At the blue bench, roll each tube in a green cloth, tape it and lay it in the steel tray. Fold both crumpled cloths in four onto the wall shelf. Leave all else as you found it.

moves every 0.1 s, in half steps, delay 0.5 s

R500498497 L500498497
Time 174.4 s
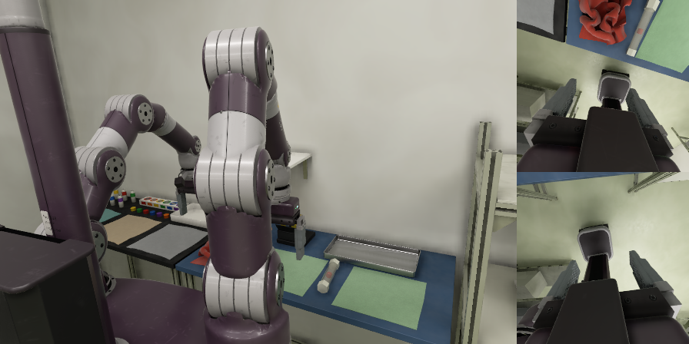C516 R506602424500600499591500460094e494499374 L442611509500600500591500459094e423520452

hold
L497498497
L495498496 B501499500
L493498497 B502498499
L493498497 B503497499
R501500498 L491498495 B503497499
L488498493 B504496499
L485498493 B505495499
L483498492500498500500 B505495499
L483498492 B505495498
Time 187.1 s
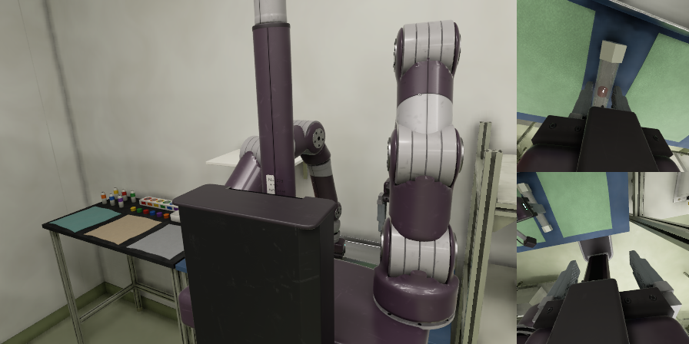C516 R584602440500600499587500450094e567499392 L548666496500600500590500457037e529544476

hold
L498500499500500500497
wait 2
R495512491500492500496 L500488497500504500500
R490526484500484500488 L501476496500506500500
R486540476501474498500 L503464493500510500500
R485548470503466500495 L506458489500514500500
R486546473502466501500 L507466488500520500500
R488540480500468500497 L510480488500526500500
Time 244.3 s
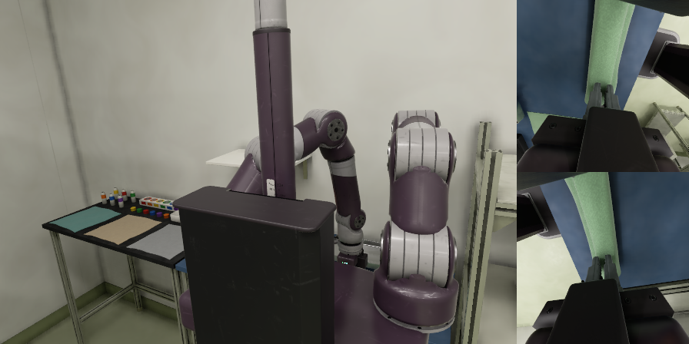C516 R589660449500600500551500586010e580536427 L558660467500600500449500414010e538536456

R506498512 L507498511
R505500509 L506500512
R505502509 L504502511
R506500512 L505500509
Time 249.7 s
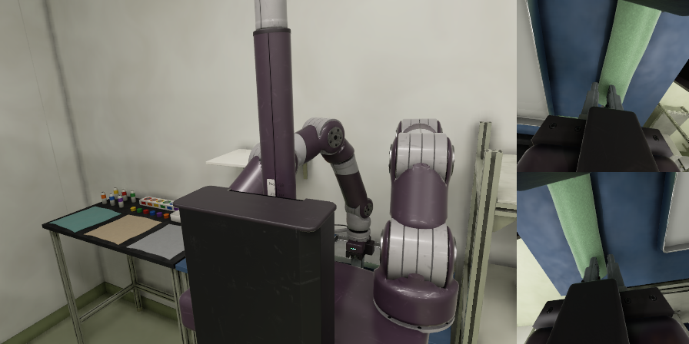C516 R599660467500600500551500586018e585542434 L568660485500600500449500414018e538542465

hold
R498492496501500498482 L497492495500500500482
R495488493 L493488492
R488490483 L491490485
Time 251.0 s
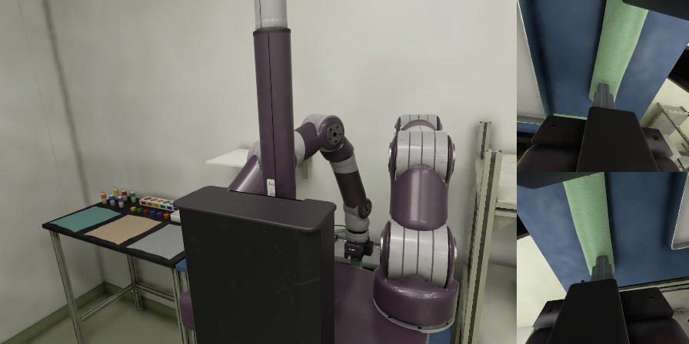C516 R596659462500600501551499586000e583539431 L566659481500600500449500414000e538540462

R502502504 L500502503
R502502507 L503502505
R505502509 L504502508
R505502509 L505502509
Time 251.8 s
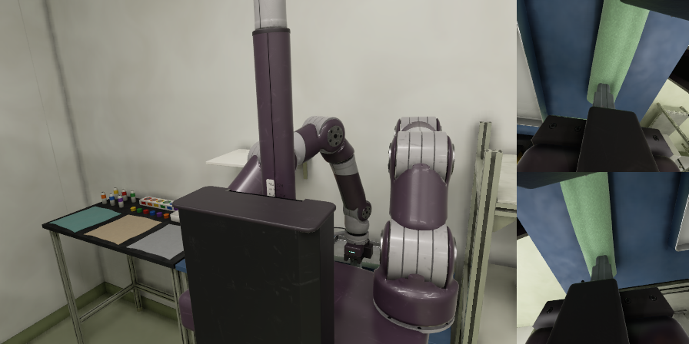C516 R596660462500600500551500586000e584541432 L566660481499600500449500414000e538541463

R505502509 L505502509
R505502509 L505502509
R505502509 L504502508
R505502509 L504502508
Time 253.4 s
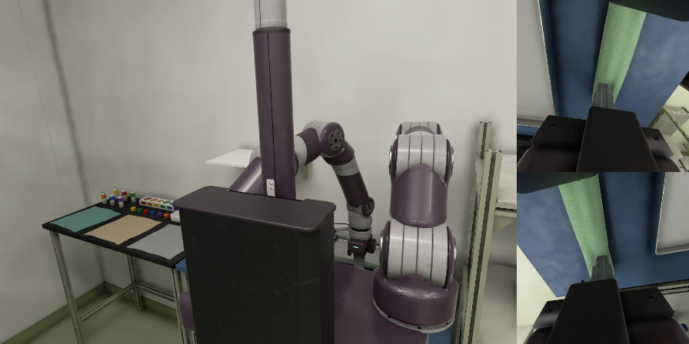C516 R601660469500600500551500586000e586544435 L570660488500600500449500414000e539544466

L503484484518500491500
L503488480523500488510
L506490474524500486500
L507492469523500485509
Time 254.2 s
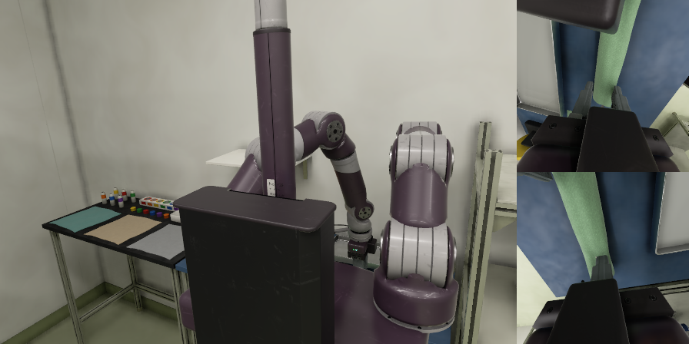C516 R601660470500600500551500586000e586544435 L571656484509598516450519416037e538537459

L499518504513500493500
L499518504509500495500
L499510502
hold
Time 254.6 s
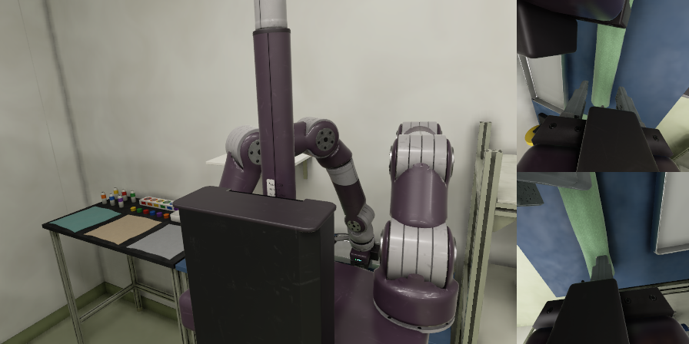C516 R601660469500600500551500586000e586544435 L573655479519593532452537420053e531540448

hold
hold
hold
L498504499
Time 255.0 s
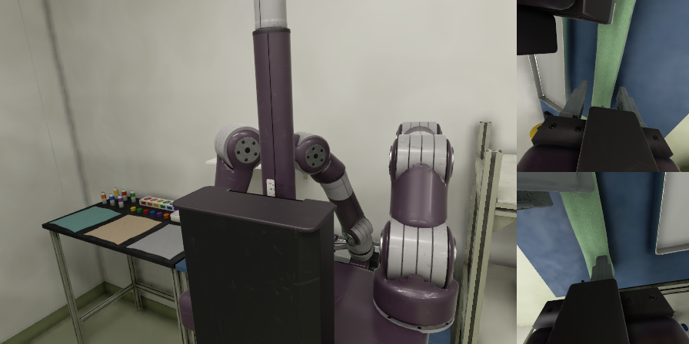C516 R601660470500600500551500586000e586544435 L573658480524588540455547424056e525548443

L498508499
L499514502
L502516504
L503516505
L503514505500500500488
L504512508
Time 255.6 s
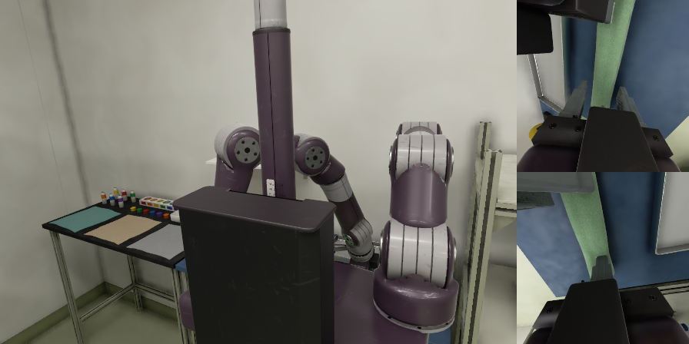C516 R601660470500600500551500586000e586544435 L573659480524588540455547424056e525548443

L505510509501500498482
L504508508
L503504505
L500500503
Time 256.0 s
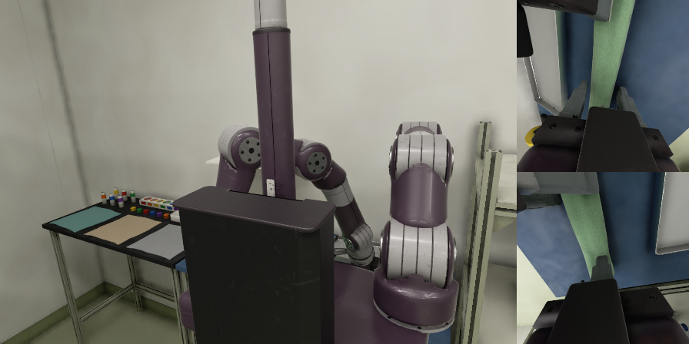C516 R601660470500600500551500586000e586544435 L574663481524589540455546424056e526552443

L500500500
hold
hold
L498498499500500500493
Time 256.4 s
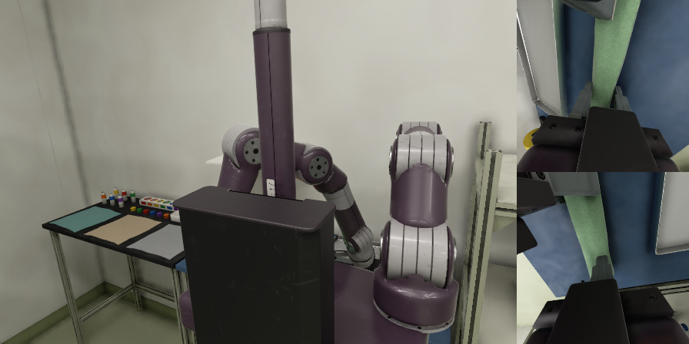C516 R601660470500600500551500586000e586544435 L575665482524588540455547424038e527555445

hold
hold
hold
hold
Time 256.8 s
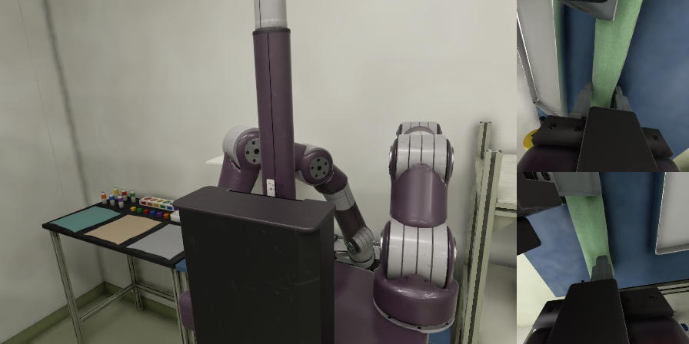C516 R601660470500600500551500586000e586544435 L575665483524588540455547424038e527555445

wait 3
R498496499
R497490497
R497484497
R497484497
R498490499
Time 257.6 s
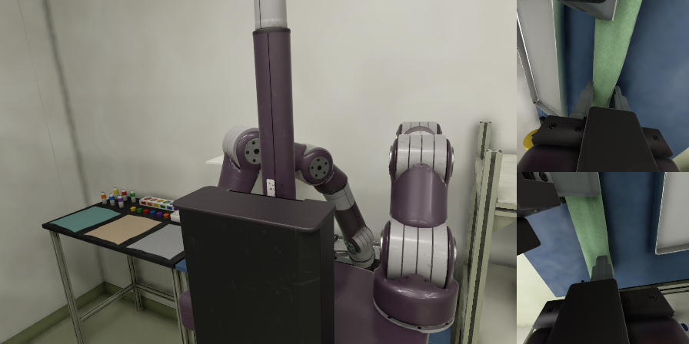C516 R601660470500600500551500586000e586544435 L575665483524588540455547424035e527555445

hold
hold
hold
L497498500497500503500
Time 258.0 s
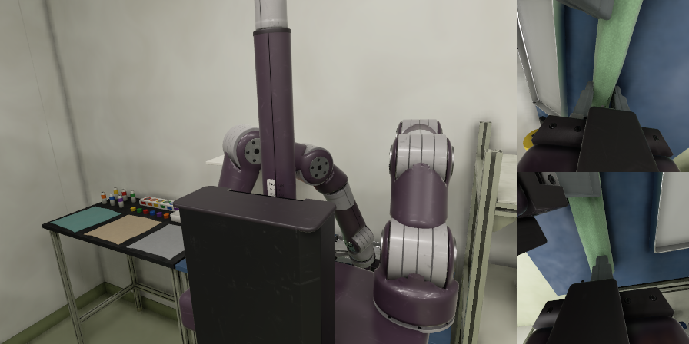C516 R601658469500600500550500586000e585542434 L575665483524588540455547424035e527555445

R498496499 L499498502492500507500
R500496500 L499498502485500509500
L500498500481500511500
R500498500 L500498500480500512500
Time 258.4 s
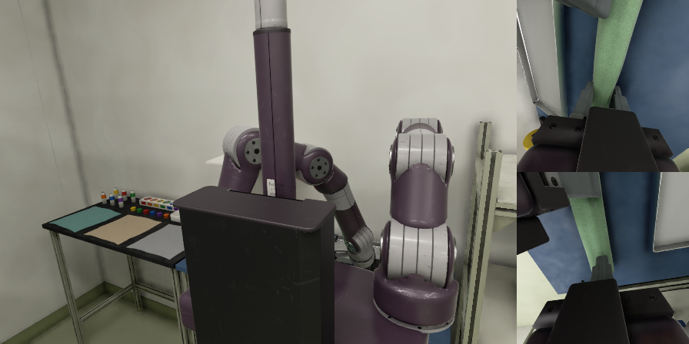C516 R601658469500600500551500586000e585542434 L575665483524588540455547424035e527555445

R499496502 L499498502480500512500
R499496502 L500498503480500512500
R500496500 L500498503480500512500
R500496500 L500498503480500512500
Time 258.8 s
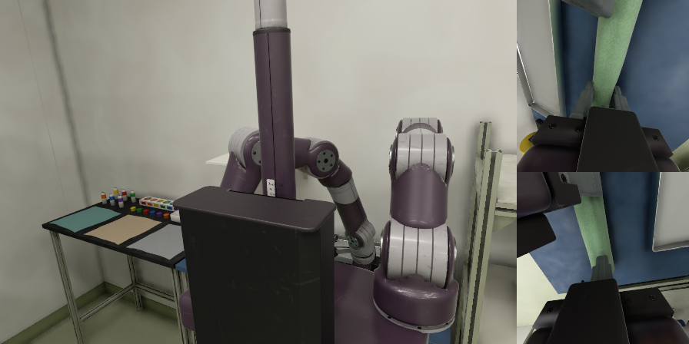C516 R601657470500600500551500586000e585541434 L575665483520592533453539421035e531552448

R499498502 L499498502480500512500
R499498502 L500498500478500511500
R499498502 L503498500478500511500
L503498503480500509500
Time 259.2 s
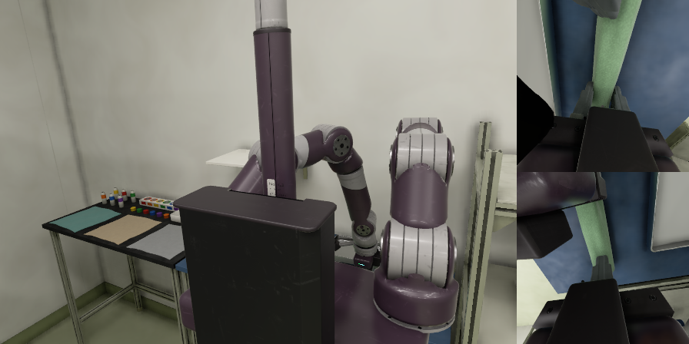C516 R601657470500600500550500586000e585541434 L575665484509598517450520416035e543545459

R500498500 L503498503480500509500
R502498501 L503498503478500511500
L502498501480500512500
R499498502 L502498501481500511500
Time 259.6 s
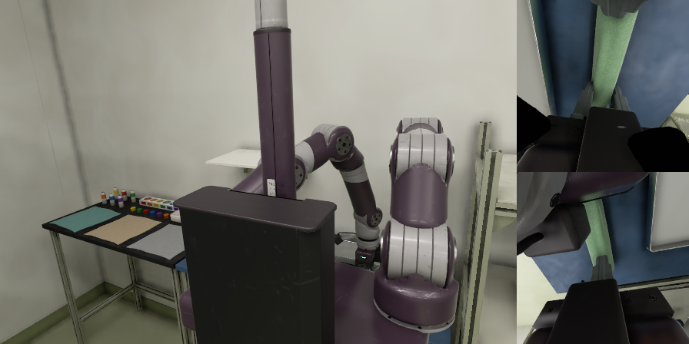C516 R601657470500600500551500586000e586541434 L575665484502600504449504414035e544546463

R499498502 L500498503481500511500
L499500502485500509500
L497500500489500507500
hold
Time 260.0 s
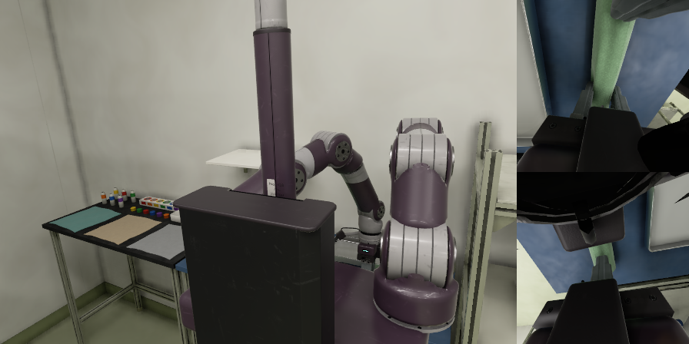C516 R602657471500600500551500586000e586542434 L576665485493599489449487415035e544552467

hold
L498500499500500500500
hold
hold
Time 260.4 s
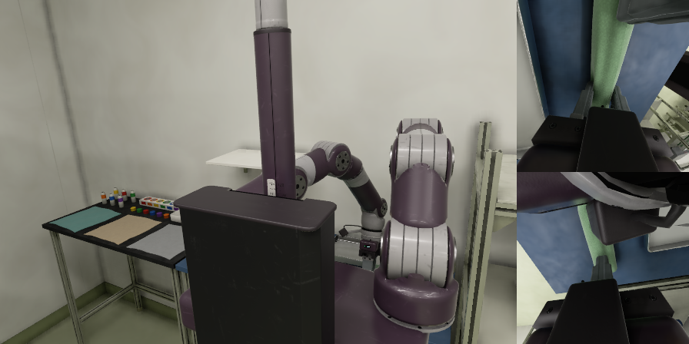C516 R602657471500600500551500586000e586542434 L576665485486596476451472417035e544560471

R500502500
R500508500
R498510499
R498508499
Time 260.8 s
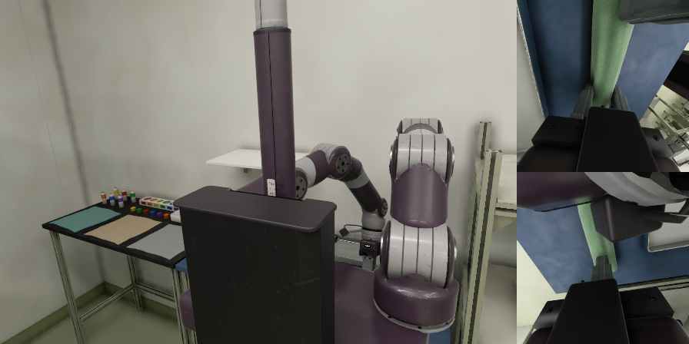C516 R602657471500600500551500586000e586542434 L576665485485596475451471418035e544561471

R498504499
hold
hold
R497502497 L500496503501500498512
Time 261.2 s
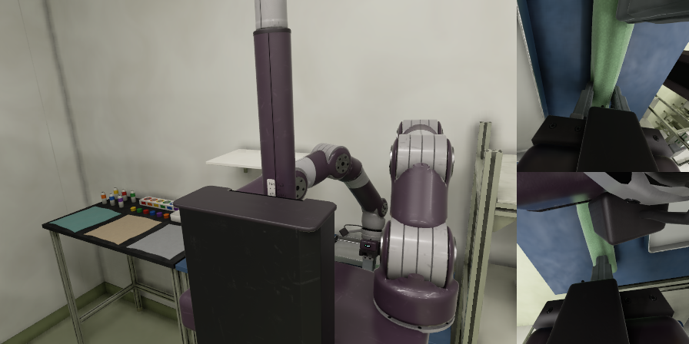C516 R602658471500600500551500586000e586543435 L576665485485596475451471418035e544561471

R497504497 L503494505505500497521
R497504497 L504488508508500496500
R497504497 L502482504508500496500
L502478504509500495500
L500478500509500495500
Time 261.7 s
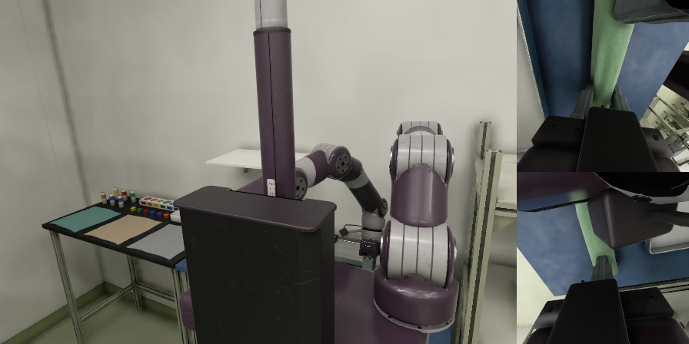C516 R602659471500600500551500586000e586544435 L576665485485596475451471418035e544561471

L500478500509500495500
L499478502507500495503
L499482502505500497500
L499488502505500497500
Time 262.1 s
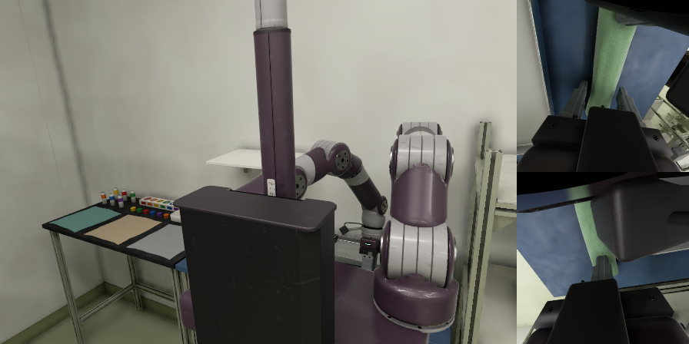C516 R602660471500600500551500586000e586544435 L577663487488597479451476417056e544558470

L500492500
hold
hold
hold
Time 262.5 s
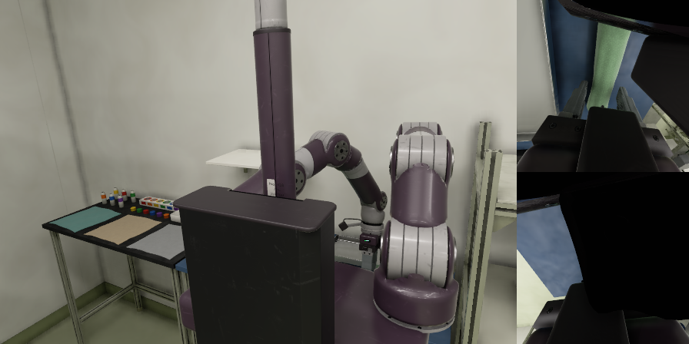C516 R602660471500600500551500586000e586544435 L577658487492599486450484415059e542550468

hold
hold
L492476504505500497495
L484454510512500494489
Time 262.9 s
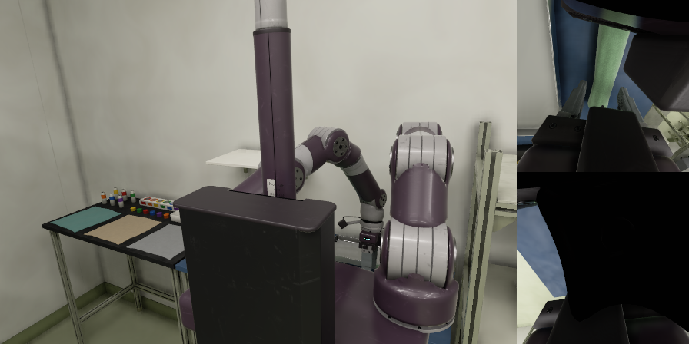C516 R602660471500600500551500586000e586544435 L578657487493599488449486415059e542549467

L471440520519500489500
L459438529523500488497
L445444543524500486500
L433454554527500486496
L425460565527500486500
L418464570527500486497
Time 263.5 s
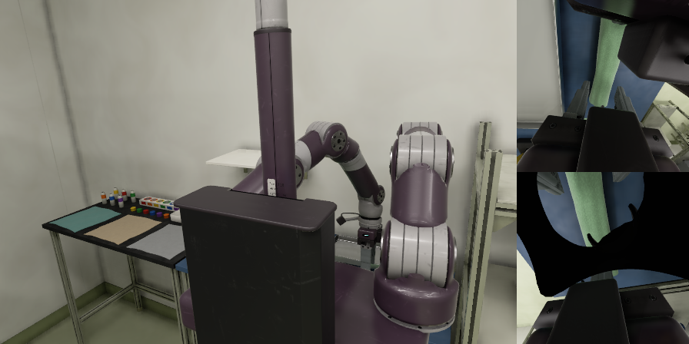C516 R602660471500600500551500586000e586544435 L576652489495600492449491414048e540543466

L418472570526500487500
L422478568526500487496
L430484564523500488500
L436490557519500489500
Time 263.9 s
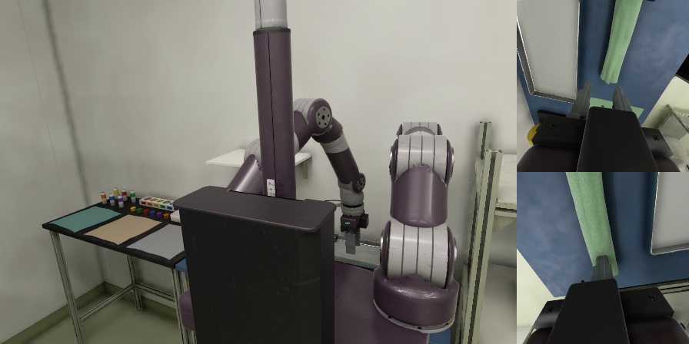C516 R602660471500600500551500586000e586544435 L566641497506599510449512415041e529528465

L436494557519498492497
L433494567520498491500
L430496574520498491497
L429496579520500491500
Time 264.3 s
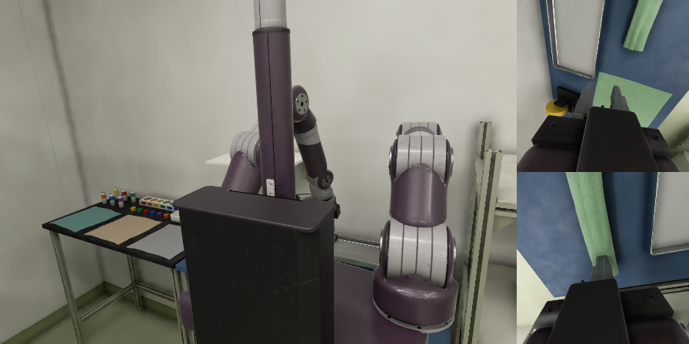C516 R602660471500600500551500586000e586544435 L549635512517594528452533419034e516521467

L433496577520500491500
L446496564516498493500
L462496544511498496500
L480496522
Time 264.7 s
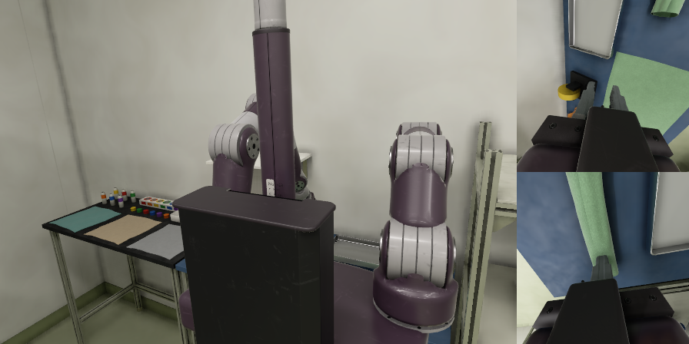C516 R602660471500600500551500586000e586544435 L535634525525588541455548424031e502525466

hold
L500498500
hold
hold
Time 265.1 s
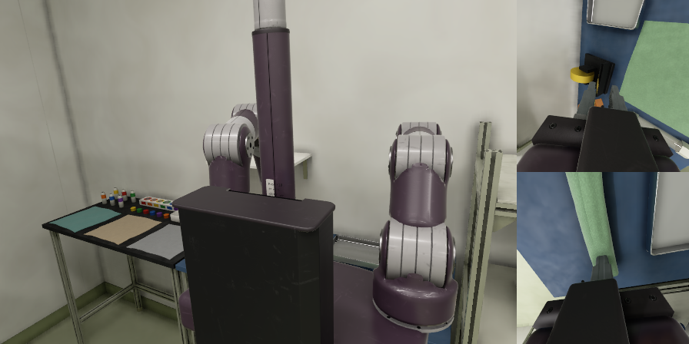C516 R602660471500600500551500586000e586544435 L522634540531580551459560431028e493531470

L502504501501500498497
L503508505501500498493
L507514511
L508520512500500500497
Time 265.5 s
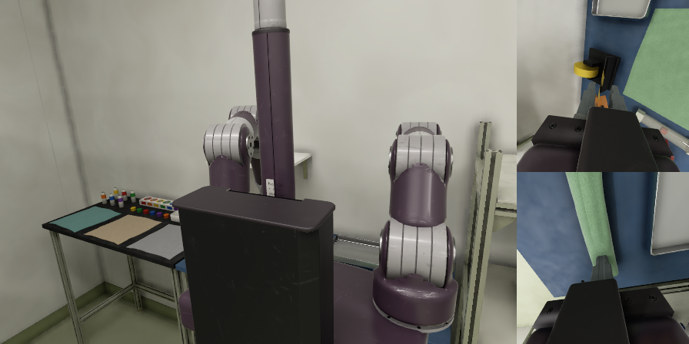C516 R602660471500600500551500586000e586544435 L520633543531579553460562432028e491532471

L508522512
L508518512
L507514508
L505510507
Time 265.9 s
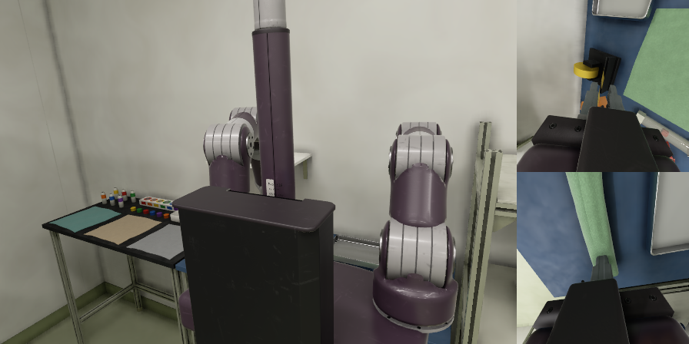C516 R602660471500600500551500586000e586544435 L520635544532578553460562433021e492534472

L502504504
hold
hold
hold
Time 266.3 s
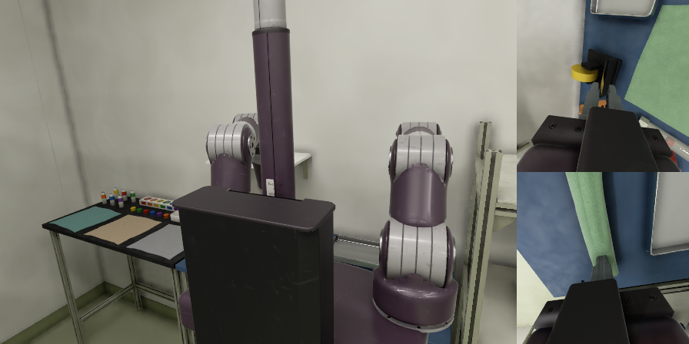C516 R602660471500600500551500586000e586544435 L522640547532579553460562432018e493539475

hold
hold
L503498497
hold
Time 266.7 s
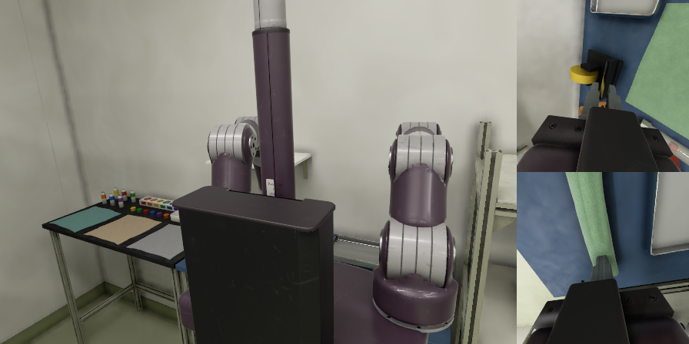C516 R602660471500600500551500586000e586544435 L523641548532578553460562432018e494540476

hold
hold
L498498499500500500482
hold
L500498497
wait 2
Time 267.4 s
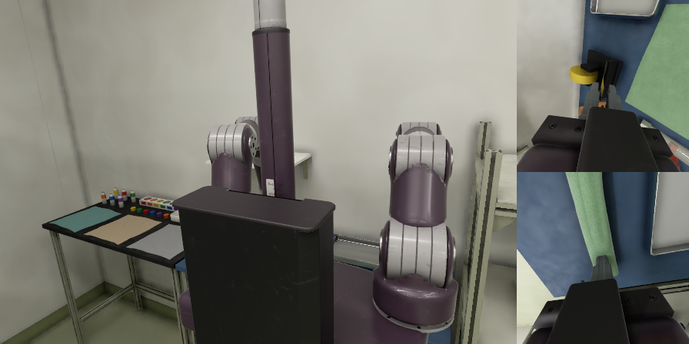C516 R602660471500600500551500586000e586544435 L523641548532578553460562433018e494540476

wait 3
L500496500
L503494503
L505492504
L503490505
L503490505
L505488504
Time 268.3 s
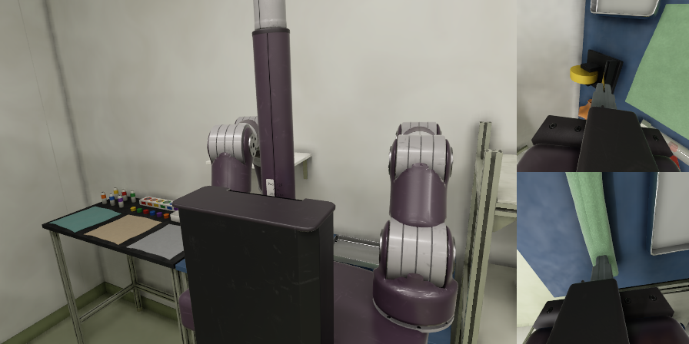C516 R602660471500600500551500586000e586544435 L523641548532579553460562432002e494540476

L503486503
L503484503
L503484503
L503484503
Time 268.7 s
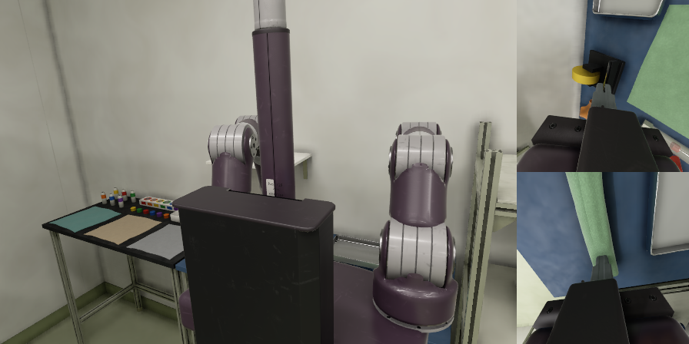C516 R602660471500600500551500586000e586544435 L523640549532579553460562432002e494539477

L502482501
L502484501
L503486500
L503486500
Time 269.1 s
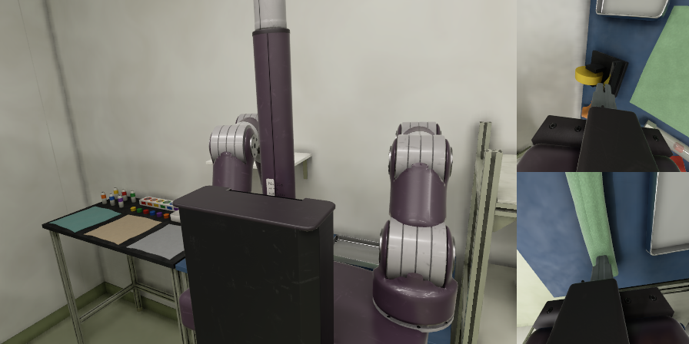C516 R602660471500600500551500586000e586544435 L524638550531579553460562432002e495537478

L501488498
L501488498
L500488500
L500488500
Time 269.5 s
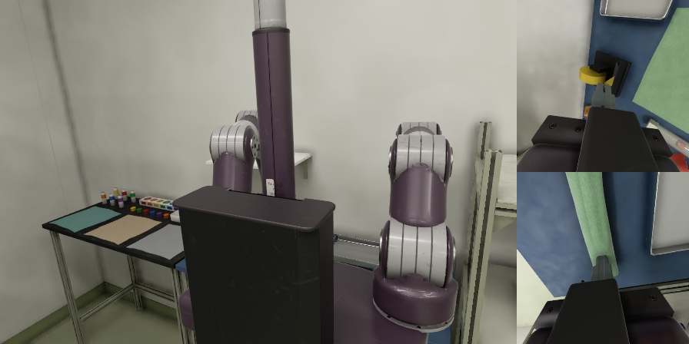C516 R602660471500600500551500586000e586544435 L525635551532579553460562432002e495535478

L500488497
L501488498
L500490497
hold
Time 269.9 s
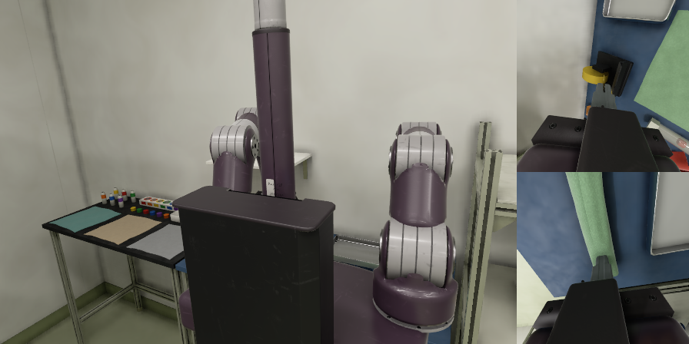C516 R602660471500600500551500586000e586544435 L525633552532579553460562432002e495534478

hold
hold
L515496484
L532494467
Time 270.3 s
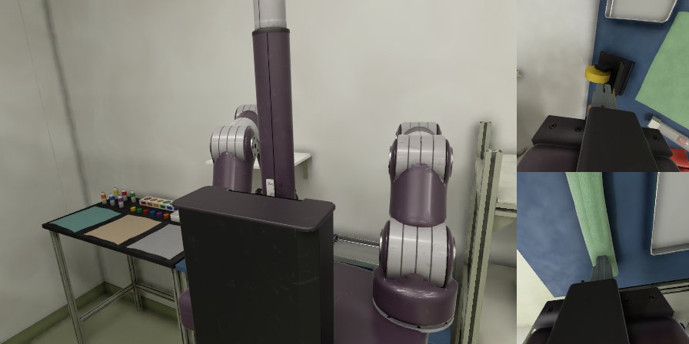C516 R602660471500600500551500586000e586544435 L525631552532579553460562432002e495532478

L549492449
L560494435499500502500
L565498429
L563504425500500500500
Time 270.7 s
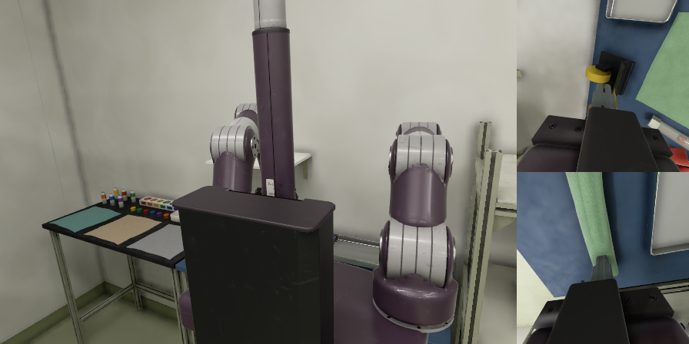C516 R602660471500600500551500586000e586544435 L525630552532579553460562432002e495531478

L561510424
L560514422
Re503504503 L557518423e506534448
L555520426501502498500e518514468
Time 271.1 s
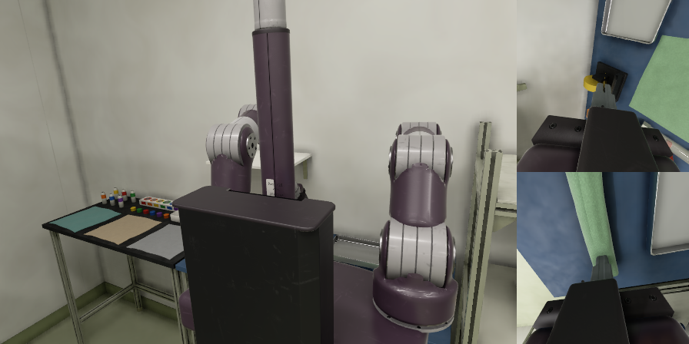C516 R602660471500600500551500586000e586544435 L535629542531579553460562432002e499532469

L555522426e525502479
L557522426e532504482
L557524426e533508481
L559522427500500497500e539512483
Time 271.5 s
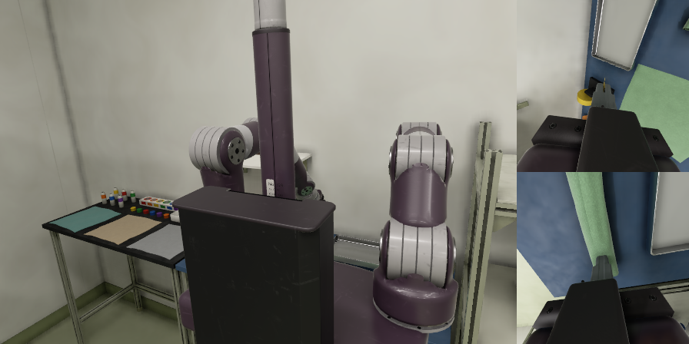C516 R602660471500600500551500586000e586544436 L549631525531578554460562433002e500542450

L559526427e544512484
Re499502502 L559528430501502498500e554508487
L559530430
L558530431
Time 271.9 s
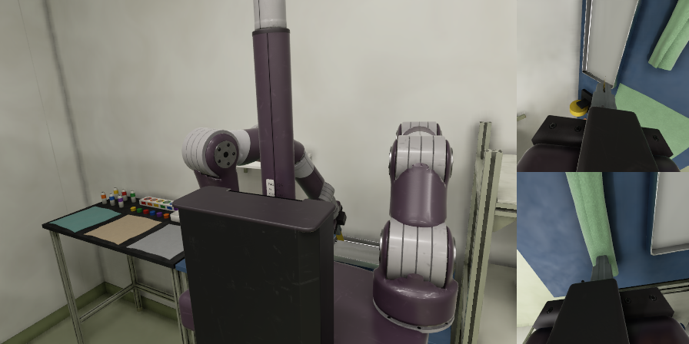C516 R602660471500600500551500586000e586544436 L560636511531578554460563433002e505542446

L548526444
L535520459500500497500
L518512478
L505502491
